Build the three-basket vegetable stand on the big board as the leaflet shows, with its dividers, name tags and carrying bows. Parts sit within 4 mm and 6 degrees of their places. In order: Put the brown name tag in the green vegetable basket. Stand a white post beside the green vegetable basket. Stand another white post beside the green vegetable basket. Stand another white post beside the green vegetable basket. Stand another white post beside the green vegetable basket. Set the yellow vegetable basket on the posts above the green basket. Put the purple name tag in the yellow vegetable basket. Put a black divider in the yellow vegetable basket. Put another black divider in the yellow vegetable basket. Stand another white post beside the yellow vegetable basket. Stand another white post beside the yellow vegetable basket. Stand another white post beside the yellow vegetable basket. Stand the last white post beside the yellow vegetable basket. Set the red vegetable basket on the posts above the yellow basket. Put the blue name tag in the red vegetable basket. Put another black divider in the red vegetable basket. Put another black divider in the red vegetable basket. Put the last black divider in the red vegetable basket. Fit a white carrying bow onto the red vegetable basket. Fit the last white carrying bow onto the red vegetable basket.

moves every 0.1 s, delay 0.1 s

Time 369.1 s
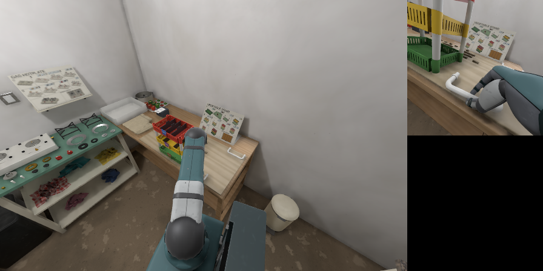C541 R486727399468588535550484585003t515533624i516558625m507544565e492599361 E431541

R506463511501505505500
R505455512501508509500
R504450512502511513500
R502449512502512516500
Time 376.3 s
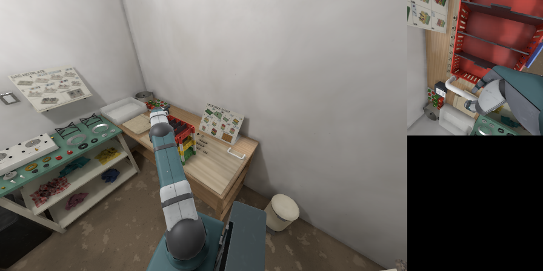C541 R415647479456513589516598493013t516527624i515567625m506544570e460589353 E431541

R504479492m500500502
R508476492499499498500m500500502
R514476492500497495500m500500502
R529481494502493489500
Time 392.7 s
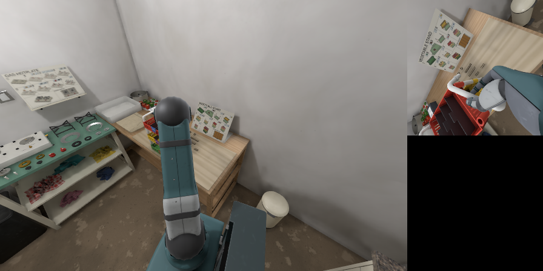C541 R459646439449516585547588511002t515535624i516559626m507545565e479550329 E431541

R480473523496514519500t501505499i500495499
R480479522496513519500t501504499m500500502
R482492520497511516500
R485504516499508513500i501495498m500499502
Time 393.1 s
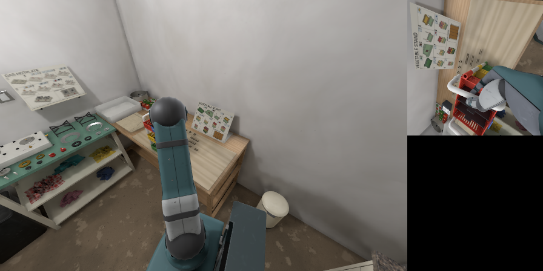C541 R452637448462511592525597499003t515535624i515560626m507544566e477551329 E431541

R491512510500505508500m500499502
R496514504
R499510500500500501500
hold
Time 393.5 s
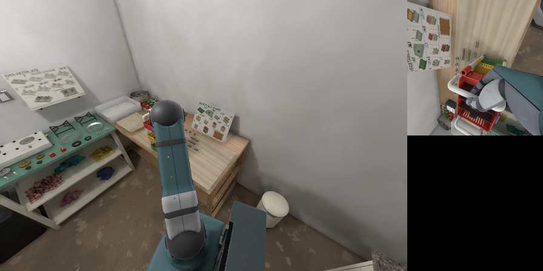C541 R449642451467508594515599497002t515534624i516560626m507544568e474556334 E431541

hold
hold
hold
R500503497501500500500
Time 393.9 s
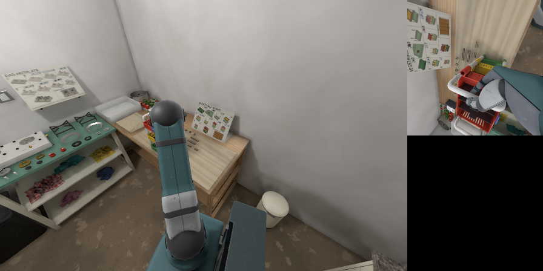C541 R449643451467508594515599497002t515534624i516560626m507544568e474556334 E431541

R500505494
R500506495501500500500
R500506498
R500506500
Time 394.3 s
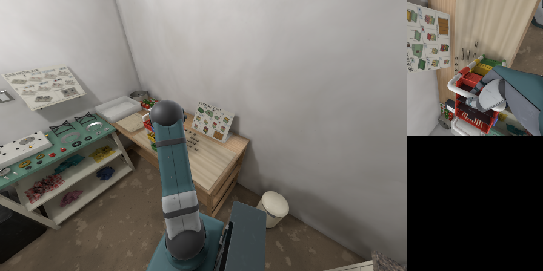C541 R449645450467506594515599499002t515534624i516560626m507544568e474556335 E431541

R500506501
R500505500
R500505499
R500503500
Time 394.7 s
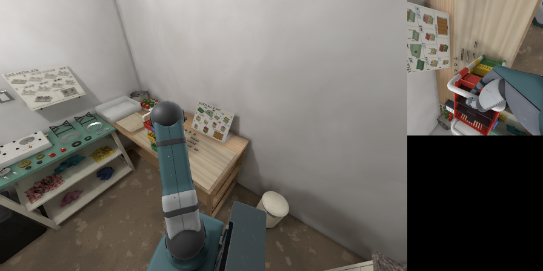C541 R449647450467506594515599499002t515534624i516560626m507544568e474557336 E431541

R500501500
hold
hold
R500502500
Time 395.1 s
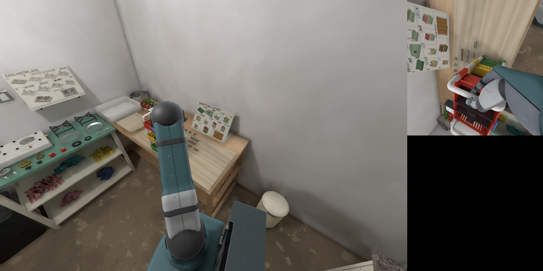C541 R449648450467506594515599499002t515534624i516560626m507544568e474557336 E431541

R500505500
R501506500
R501505501
hold
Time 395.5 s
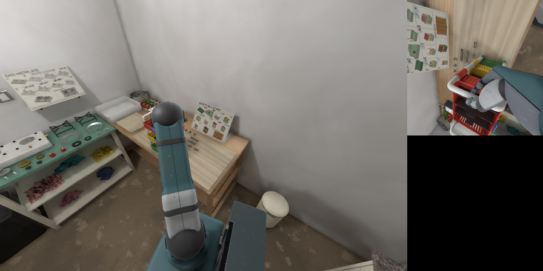C541 R449650450467506594515599499002t515534624i516560626m507544568e474558337 E431541

R500501500
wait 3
R500499500t500503499i500498499
Rt500501500i500501500
R500499500t500498500i500502500
